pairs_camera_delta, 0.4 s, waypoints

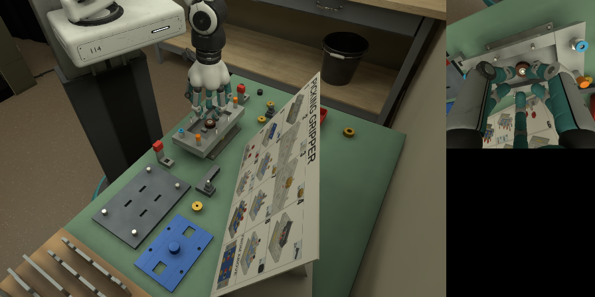R -38 -104 828, -2 73 69, 96 20 -18, 34, tips 0 -25 147, 24 -8 147, 15 20 146, -14 20 146, -24 -8 147. Base. Camera 636, -2 -68 -73

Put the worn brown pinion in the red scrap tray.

position x=+1 y=+22 z=+26 rotation rx=+0.2 ry=+0.0 rz=-0.2 thumb thumb_x=+0 thumb_y=+0 thumb_z=+0 index index_x=+0 index_y=+0 index_z=+0 middle middle_x=+0 middle_y=+0 middle_z=+0 ring ring_x=+0 ring_y=+0 ring_z=+0 little little_x=+0 little_y=+0 little_z=+0 | base forward=+0 left=+0 turn_left=+0.0
